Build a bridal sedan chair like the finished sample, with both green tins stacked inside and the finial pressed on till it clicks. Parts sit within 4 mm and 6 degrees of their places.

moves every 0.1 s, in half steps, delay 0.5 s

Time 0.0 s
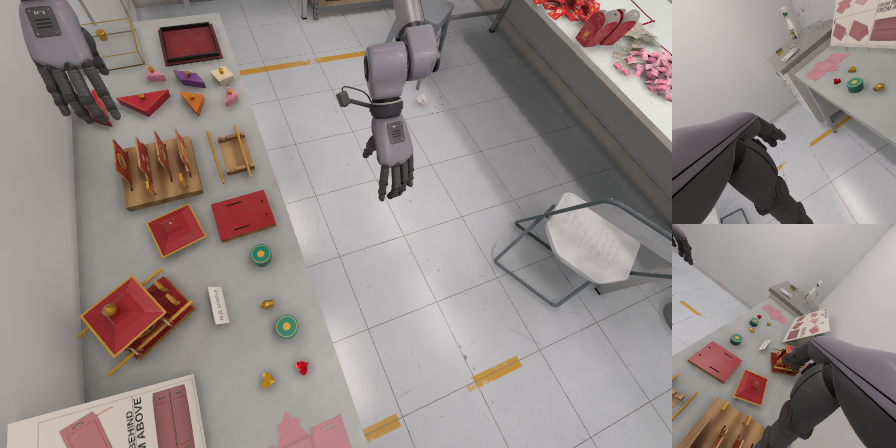C564 R404613365500600500534500406096t515488623i526605624m505606625r484606622l460602603e357527450 L536645348500600500466500594096t515512623i526395624m505394625r484394622l460398603e537568449

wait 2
Rr501490501l500498501
Rr504458494l505476507
Rr505437467l511447495
Rr504448447l512439467
Rr501477457l507461453
Rr500496478l502489465
Rr500499493l499502485
Rr500500495l500501494
Rt500503501i500497501m500496500
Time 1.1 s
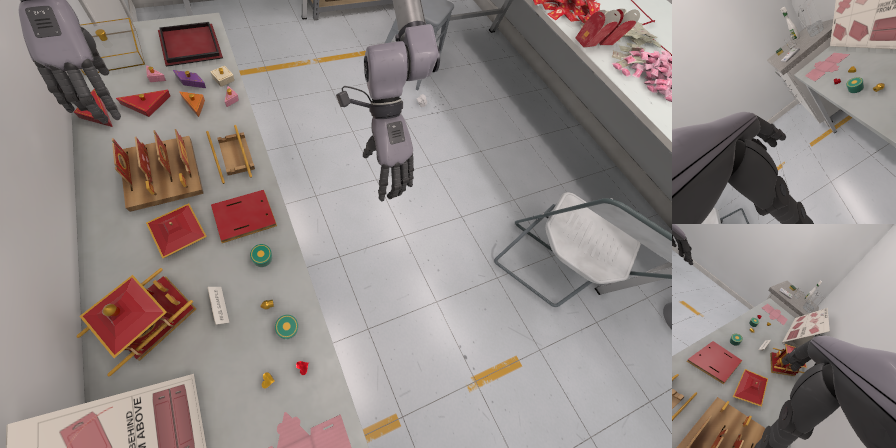C564 R404613365500600500534500406096t515488623i526605624m505606625r489551604l469562606e357527450 L536645348500600500466500594096t515512623i526395624m505394625r484394622l460398603e537568449

R500498500t500507501i499493501m500493500r500501498
Rt500510501i499490501m500490500
Rt500511501i499490500m500489500
Rt500510500i499490500m500489500
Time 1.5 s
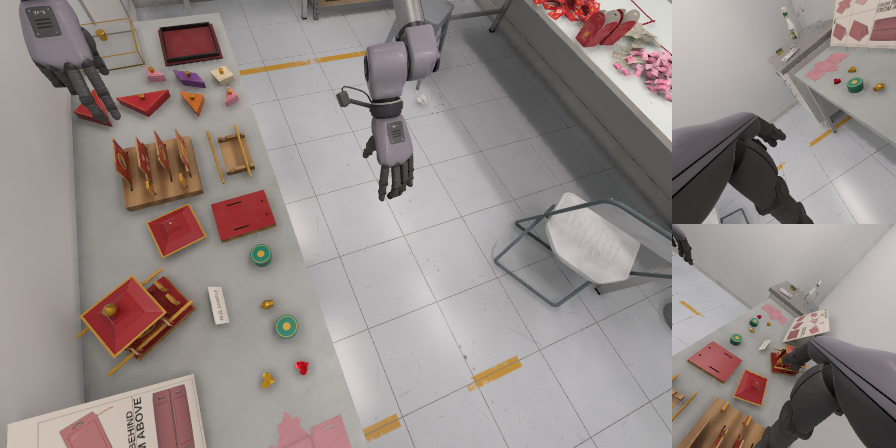C564 R404613365500600500534500406096t515488623i526605624m505606625r489539569l473538563e357527450 L536645348500600500466500594096t515512623i526395624m505394625r484394622l460398603e537568449

Rt500511500i499490500m500489500
Rt500511500i499489500m500489500
Rt500511500i499490500m500489500
Rt500511500i499490500m500489500
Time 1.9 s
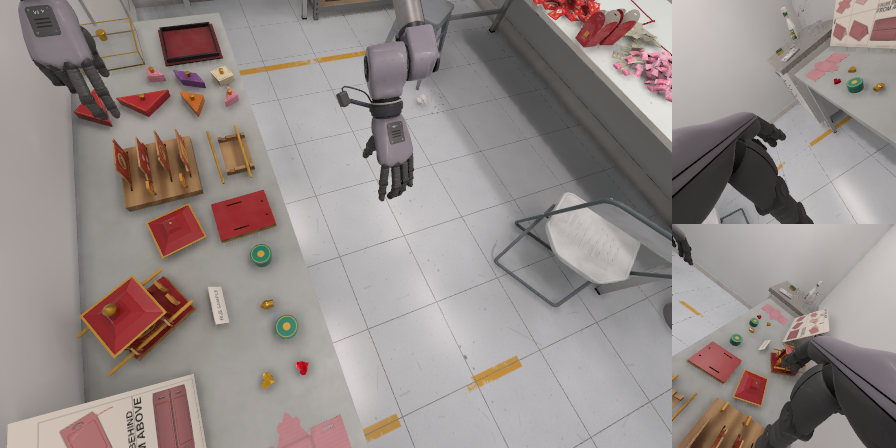C564 R404613365500600500534500406089t515495624i525598626m505600625r489540566l473538560e357526449 L535645348500600500466500594096t515512623i526395624m505394625r484394622l460398603e537568449

Rt500510500i499490500m500489500 B502500501
Rt500509500i499489500m500489500 B509502507
Rt500510500i499494500m500493500 B522505516
Rt500508500i499494500m500495500 B536508525
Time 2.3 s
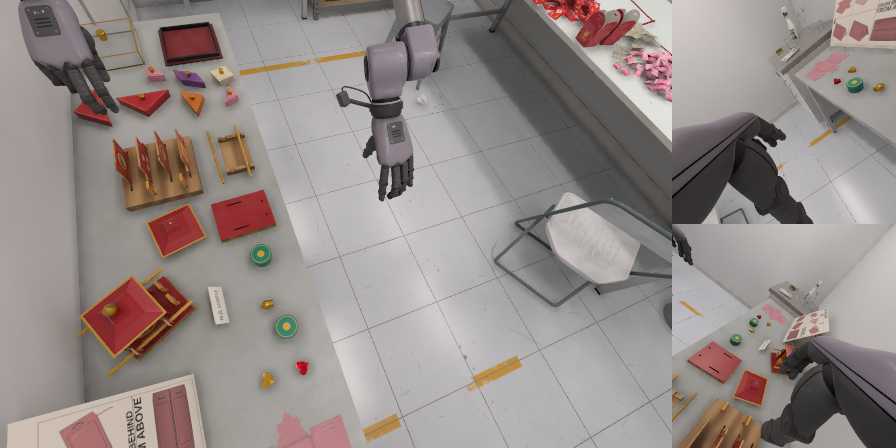C564 R404613365500600500534500406060t515509625i524583626m505584625r489540566l473538560e357526449 L535645348500600500466500594096t515512623i526395624m505394625r484394622l460398603e537568449

Rt500504500i500496500m500496500 B547511532
Rt500501499i500497499m500499499 B555513538
Rt501512497i499493498m500494498r500500498l500500498 B559515542
Rt500502500i500499500m500499500r500500499l500500499 B560515543
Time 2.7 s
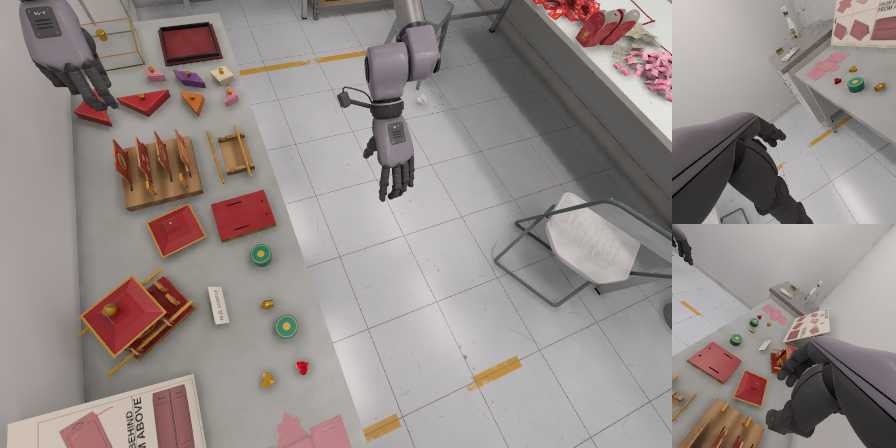C564 R406613362500600500535500406034t515521625i523570626m505570625r489540566l473538560e360527443 L538645347500600500465500594096t515512623i526395624m505394625r484394622l460398603e540568446

Rm500500501 B558515541
Ri500503501r500500501l500500501 B550512535
B540510529
Rt500499500 B528507520
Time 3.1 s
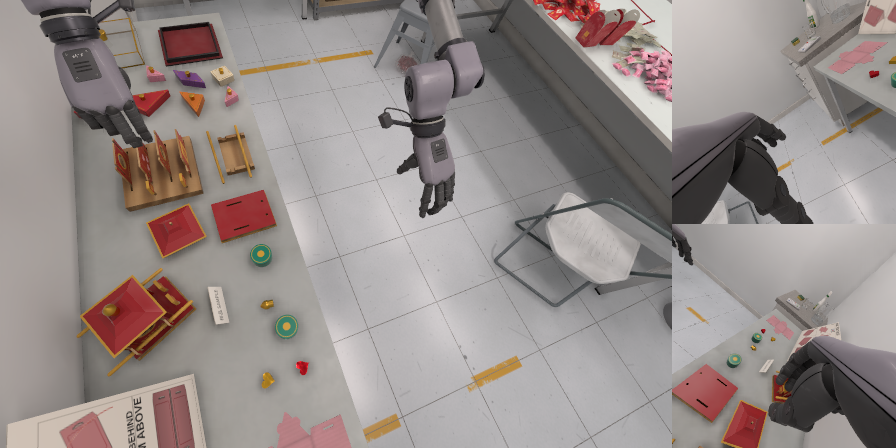C564 R432613337500600500544500410024t515527624i522566625m505566625r489540566l473538560e379527411 L565645335500600500456500590096t515512623i526395624m505394625r484394622l460398603e558568433

B514503510
hold
hold
hold
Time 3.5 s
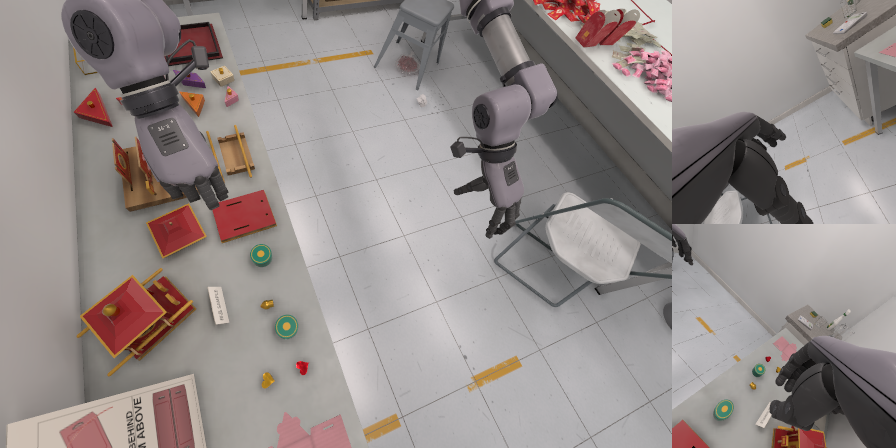C564 R462613313500600500554500416021t515529624i522565625m505565625r489540565l473538559e398526386 L594644326500600500446500584096t515512623i526395624m505394625r484394622l460398603e574568424

hold
hold
R498502501500502500500
R486510509500510500500
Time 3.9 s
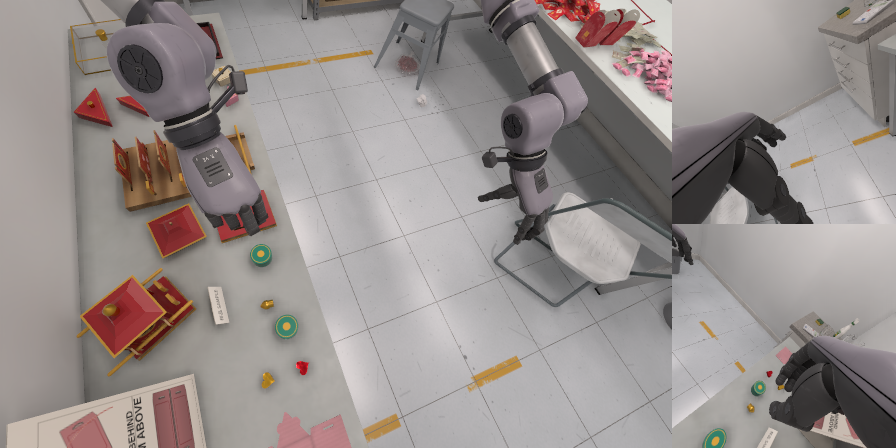C564 R472613306500600500557500418022t515529624i522566626m505565625r489540566l473538560e406526376 L604645324500600500443500582096t515512623i526395624m505394625r484394622l460398603e580568421

R471522520500520500500
R457532529500528500500
R449538531500534500500
R446540534500538500500
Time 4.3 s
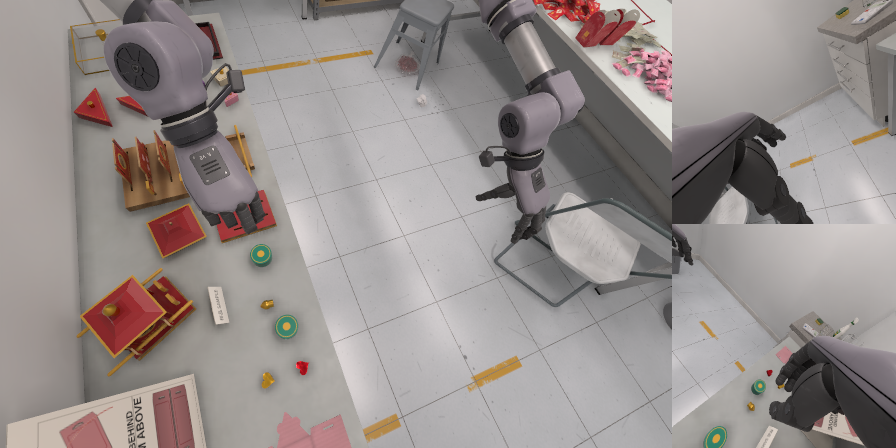C564 R472613306500600500557500418022t515529624i522566626m505565625r489540566l473538560e406527377 L604645324500600500443500582096t515512623i526395624m505394625r484394622l460398603e580568421

R448540534500538500500
R446540534500538500500
R446540534500538500500
R446540534500538500500
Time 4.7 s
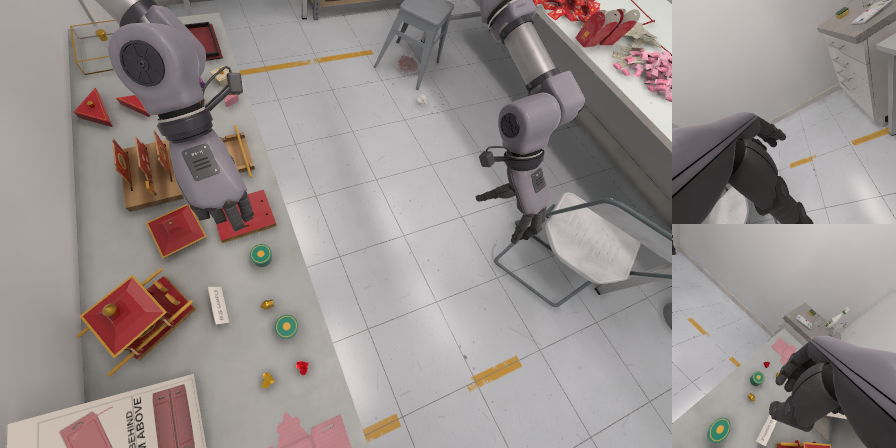C564 R467617310500600500545500411022t515529624i522566626m505565625r489540566l473538560e405526379 L604645324500600500443500582096t515512623i526395624m505394625r484394622l460398603e580568421

R448542534500538500500
R446540534501538502500
R446540534501538502500
R448540534500536500500
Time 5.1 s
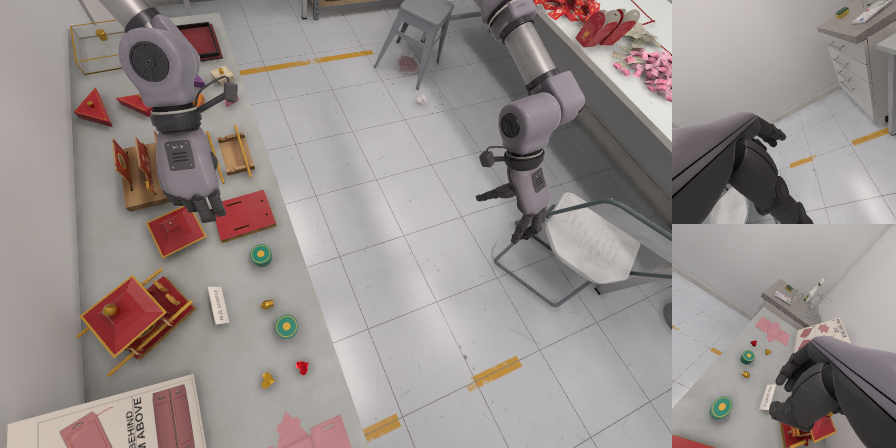C564 R454627318500600500515500401022t515529624i522566626m505565625r489540566l473538560e403535394 L604645324500600500443500582096t515512623i526395624m505394625r484394622l460398603e580568421

R446542534500538500500
R446540534500538500500
R448540534500538500500
R446540534500538500500
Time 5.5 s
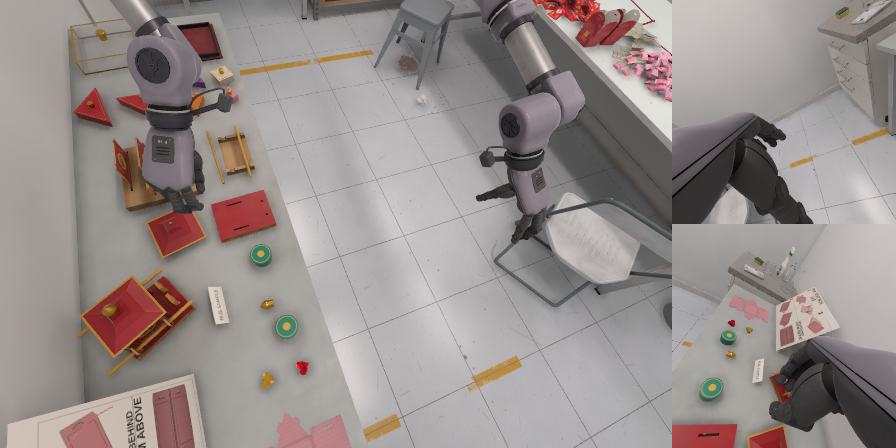C564 R442635325500600500487500401022t515529624i522566626m505565625r489540566l473538560e405542405 L604645324500600500443500582096t515512623i526395624m505394625r484394622l460398603e580568421

R448538534501536502500
R445538532501536502500
R446542534500538500500
R448540534500538500500
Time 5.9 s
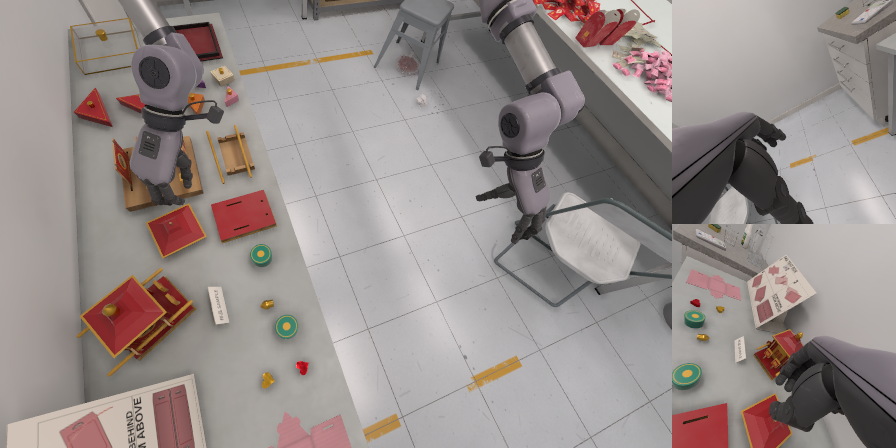C564 R431644333501600500460500409022t515529624i522566626m505565625r489540566l473538560e408548413 L604645324500600500443500582096t515512623i526395624m505394625r484394622l460398603e580568421

R448538534501538502500
R446540534501538502500
R446542534500538500500
R447538532500536500500
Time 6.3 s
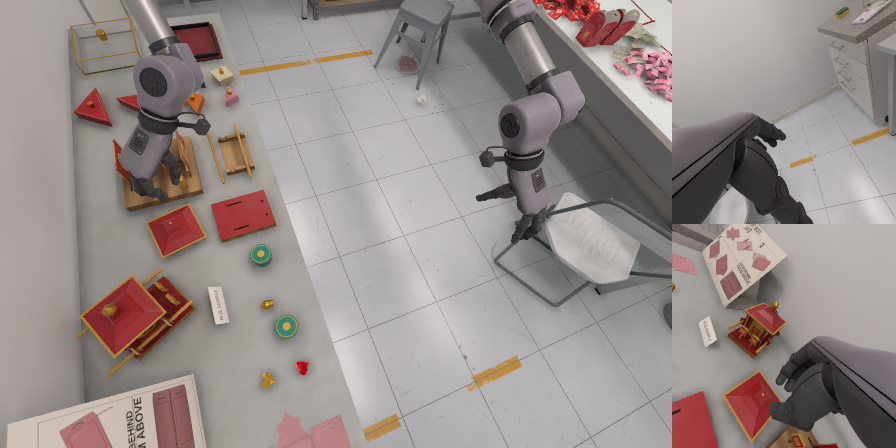C564 R419653340500600500436500423022t515529624i522566626m505565625r489540566l473538560e412553418 L604645324500600500443500582096t515512623i526395624m505394625r484394622l460398603e580568421

R449536531501536502500
R458530526501530502500
R471522520500522500500
R483512512500512500500
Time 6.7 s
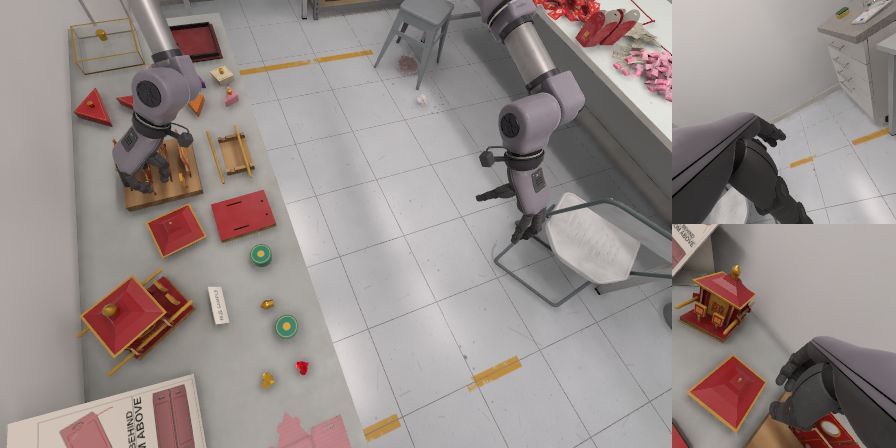C564 R409661346500600500419500442022t515529624i522566626m505565625r489540566l473538560e415557420 L604645324500600500443500582096t515512623i526395624m505394625r484394622l460398603e580568421

R495504504
hold
hold
R499518498500498500500t500502500i500497500m500498500
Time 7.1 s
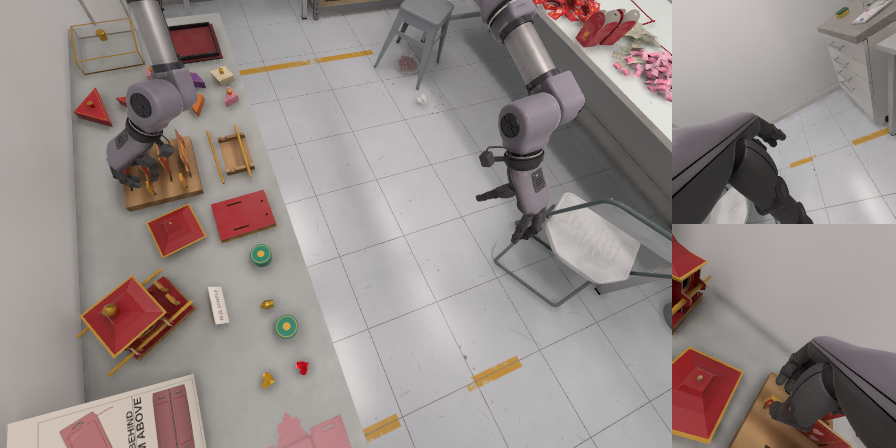C564 R398669353500600500406500466022t515529624i522566626m505565625r489540566l473538560e420562419 L604645324500600500443500582096t515512623i526395624m505394625r484394622l460398603e580568421

R499538498500494500500t500505500i499494500m500495500
R504542499m500495500
R502534499t500505500i499494500m500495500
R502520499t500504500i500495500m500495500
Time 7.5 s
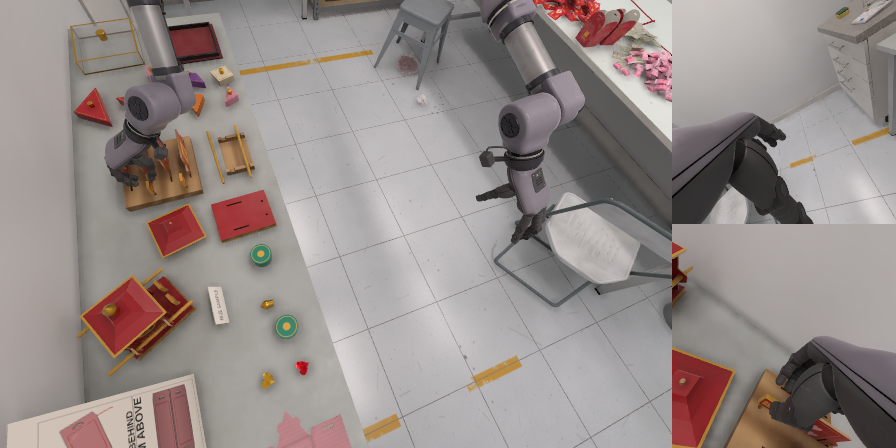C564 R397670354500600500405500469022t515529624i522566626m505565625r489540566l473538560e420562419 L604645324500600500443500582096t515512623i526395624m505394625r484394622l460398603e580568421

R502506499500498500500t500504500m500496500
R498500501t500503499i500497499m500498499
R497496499t500507498i500495498m500496498r500500498l500500498
R502476499t501511496i499493497m500495497r500500497
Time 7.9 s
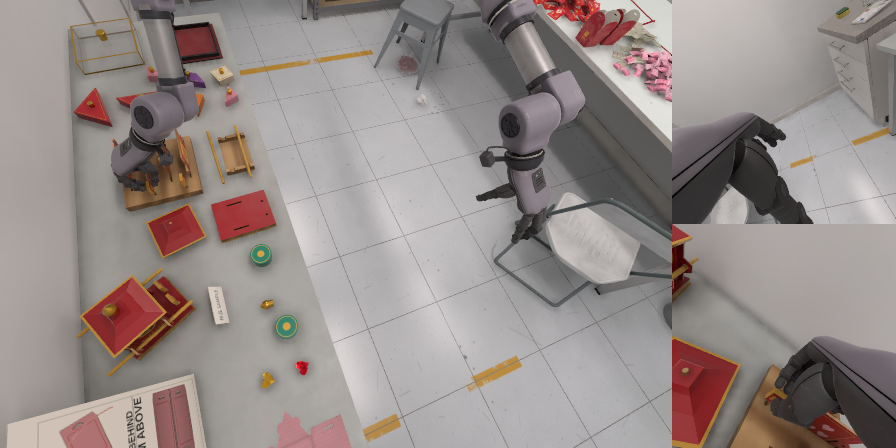C564 R397678354500600500406500467012t515533624i522559626m505560625r489540566l473538560e427568416 L604645324500600500443500582096t515512623i526395624m505394625r484394622l460398603e580568421

R510458499m500495498l500500497
R544460494r500500497
R582476488501500502500r500500497l500500498
R605488485l500500498
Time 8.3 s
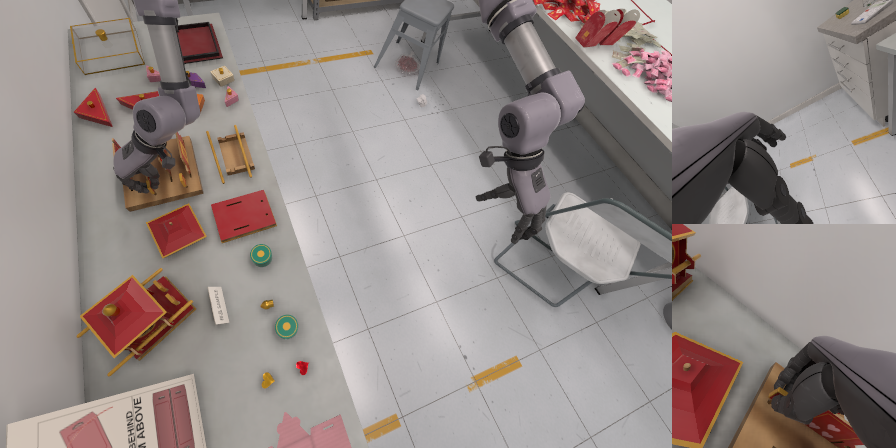C564 R397679354500600500406500466005t515537624i521556625m505557625r489540566l473538559e428569416 L604645324500600500443500582096t515512623i526395624m505394625r484394622l460398603e580568421

R608490484498500501500r500500497l500500498
R606492483498500501500
R608496484r500501497l500501498
R610500484501500502500
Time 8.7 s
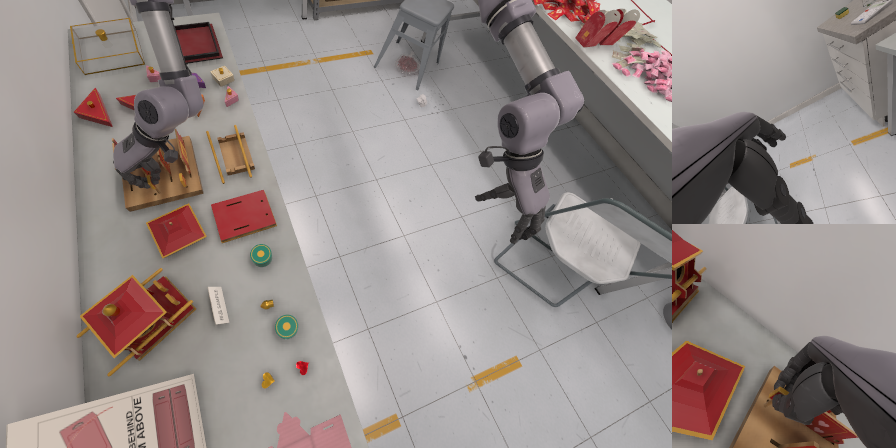C564 R406671353499600500406499466003t515538624i521555625m505556625r489540562l473538556e424566420 L604645324500600500443500582096t515512623i526395624m505394625r484394622l460398603e580568421

R605502485
R606506485r500501498l500501498
R606510485498500501500
R606514485
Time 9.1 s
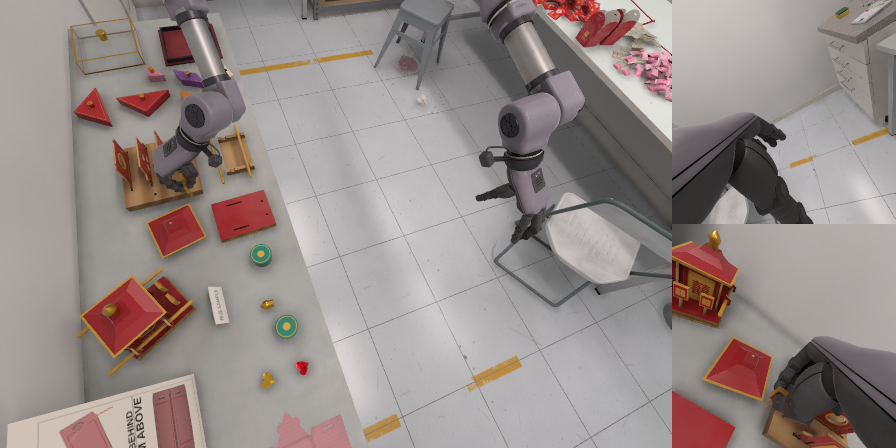C564 R426669350499600499406498466003t515538624i521555625m505556625r489540559l473538554e432571422 L604645324500600500443500582096t515512623i526395624m505394625r484394622l460398603e580568421

R598518485501500502500
R574514489
R550510492
R527506498
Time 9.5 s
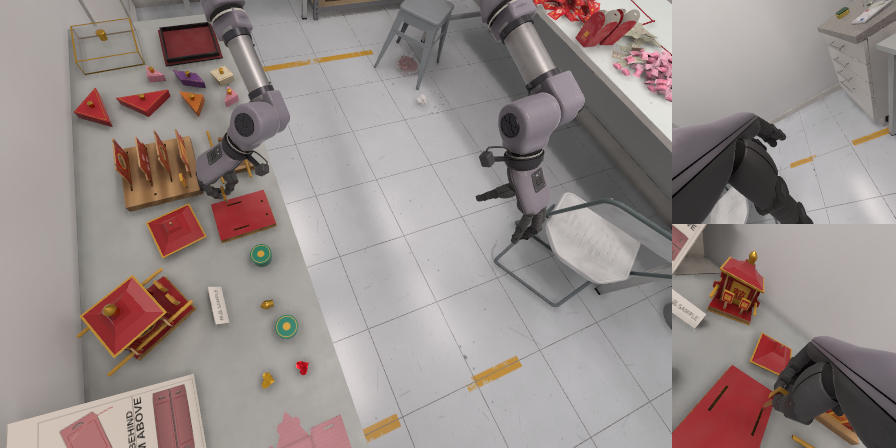C564 R448670346497600500406497466003t515538624i521555625m505556625r488542557l473539552e448580422 L604645324500600500443500582096t515512623i526395624m505394625r484394622l460398603e580568421

R514504498
R508502498
hold
hold
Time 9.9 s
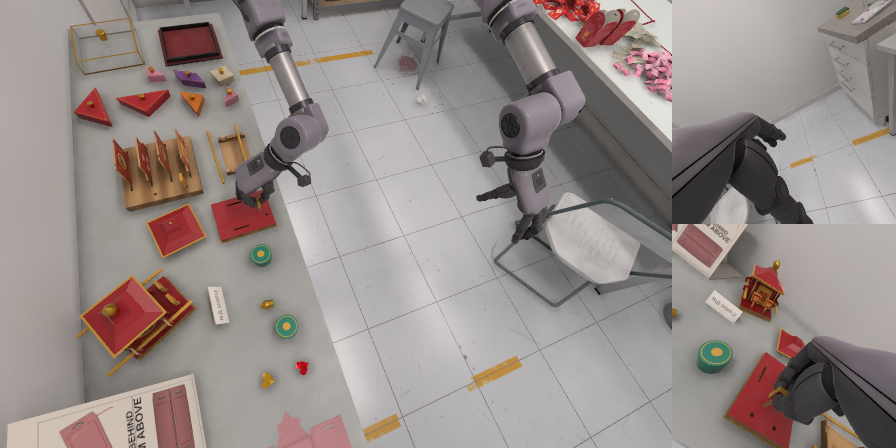C564 R468673343496600499406496466003t515538624i521555625m505556625r488542556l472539551e468586419 L604645324500600500443500582096t515512623i526395624m505394625r484394622l460398603e580568421

R501500502
hold
hold
hold
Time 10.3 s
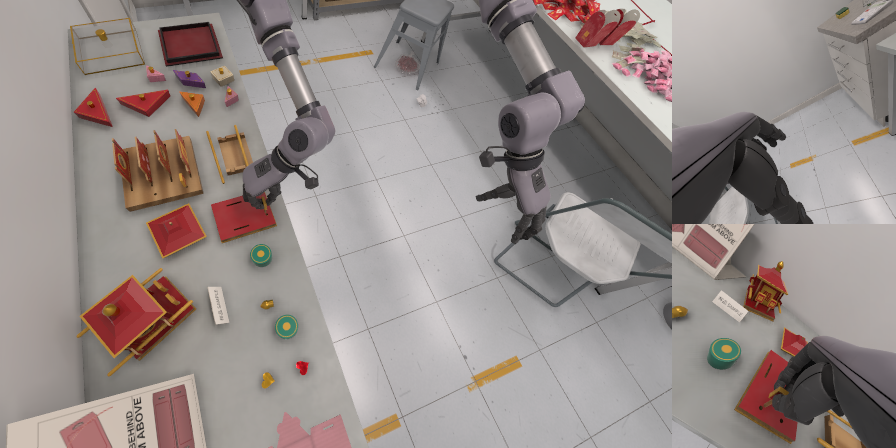C564 R470674343496600499406496466003t515538624i521555625m505556625r488542556l472539551e470586418 L604645324500600500443500582096t515512623i526395624m505394625r484394622l460398603e580568421

hold
hold
R498500501
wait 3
Rt502509497r500501500l500500502
hold
hold
Rt501509497l500499502
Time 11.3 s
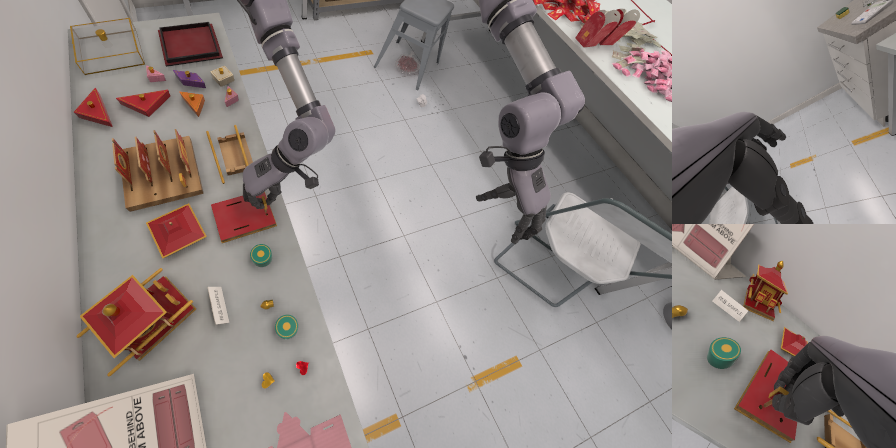C564 R470674343496600499406496466003t515538624i521555625m505556625r488542556l472539551e470586418 L604645324500600500443500582096t515512623i526395624m505394625r484394622l460398603e580568421

hold
hold
hold
hold
hold
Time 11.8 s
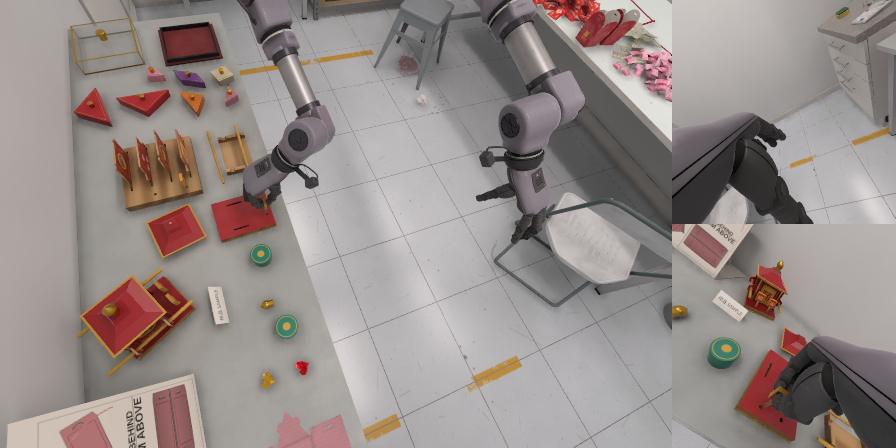C564 R470674343496600499406496466003t515538624i521555625m505556625r488543556l473538554e470586418 L604645324500600500443500582096t515512623i526395624m505394625r484394622l460398603e580568421

R499504498499498496500
R499508496499496492500
R497506497
R497504499
R500504500
R500504500
R500504500
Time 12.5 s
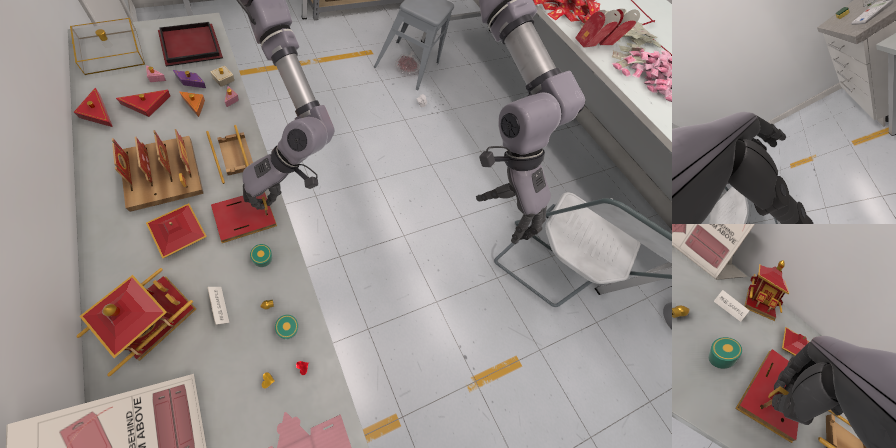C564 R470674343498600499406498465003t515538624i521555625m505556625r488543556l473538555e469586418 L604645324500600500443500582096t515512623i526395624m505394625r484394622l460398603e580568421

R500506500
R500508500
R500510500
R500512500
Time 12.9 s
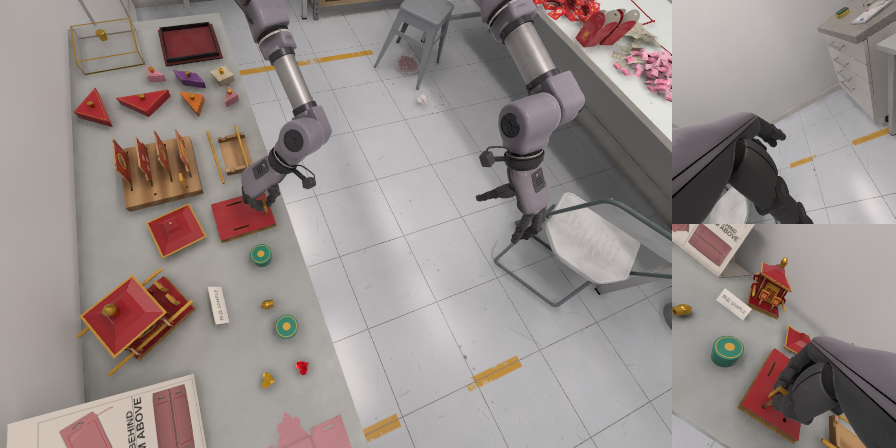C564 R470675343500600499407500464003t515538624i521555625m505556625r488543556l473538555e468586418 L604645324500600500443500582096t515512623i526395624m505394625r484394622l460398603e580568421

R500512500
R500508500
hold
hold
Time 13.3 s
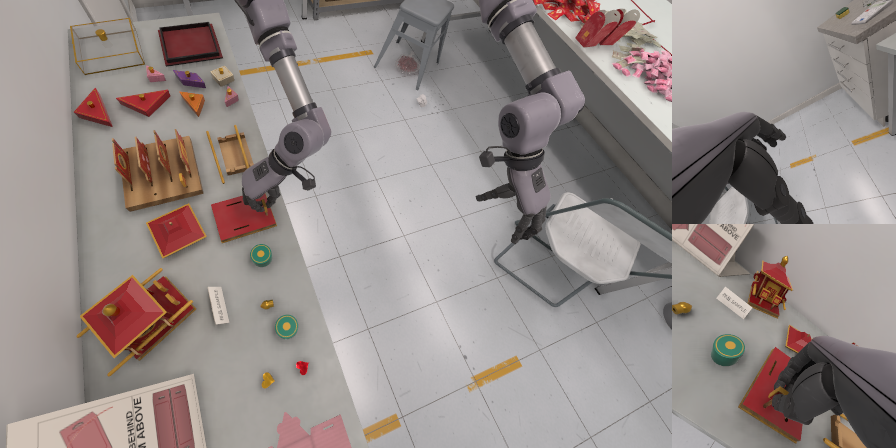C564 R470677343500600499407500464003t515538624i521555625m505556625r488543556l473538555e469586417 L604645324500600500443500582096t515512623i526395624m505394625r484394622l460398603e580568421

hold
Rt501505499i500497499m500498499
R500502500t500501500i500499500m500499500
R500504500t500499500i500501500m500501500
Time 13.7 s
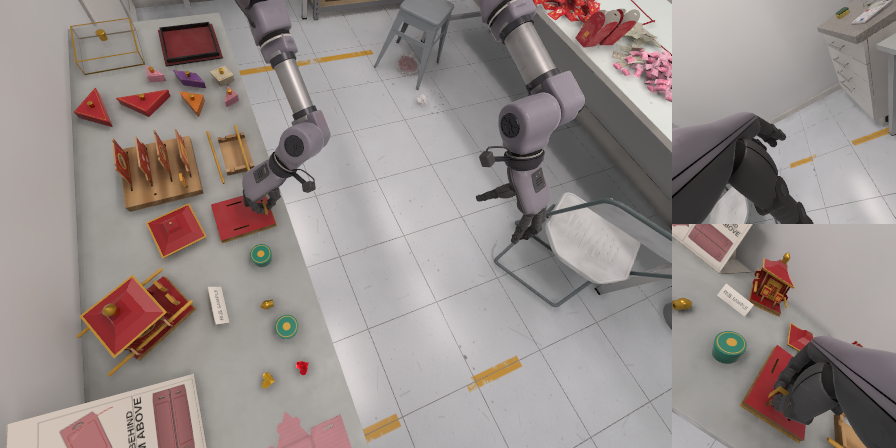C564 R470679343500600499407500464003t515538624i521555625m505556625r488543556l473538555e470586416 L604645324500600500443500582096t515512623i526395624m505394625r484394622l460398603e580568421

hold
Rt500499500i500501500m500502500
R500496500i500502500m500502500
R500478500t500495500i501505500m500505500
R494458502t500493500i501508500m500507500r500498504l500499502
R466452511t500494500r500497506l500499504
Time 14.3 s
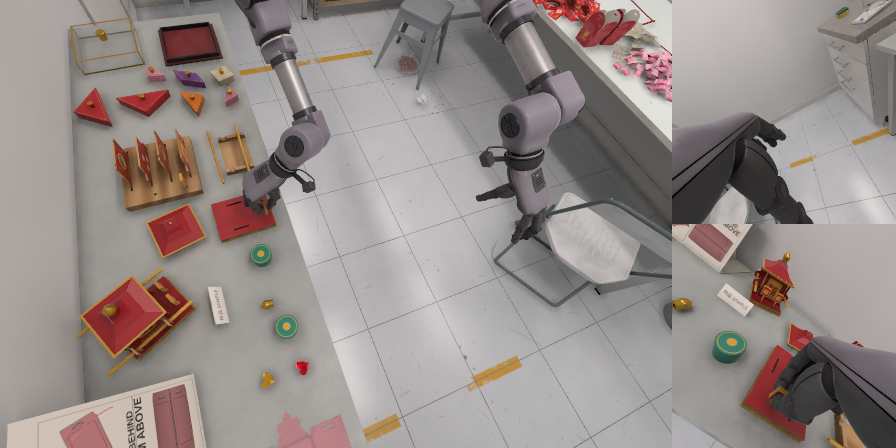C564 R470679343500600499407500464005t515536624i521556625m505556625r488543556l473538555e470586416 L604645324500600500443500582096t515512623i526395624m505394625r484394622l460398603e580568421

R435458521r500498507
R412470528m500502500r500499506l500500503
R407478530r500500504
R403488531
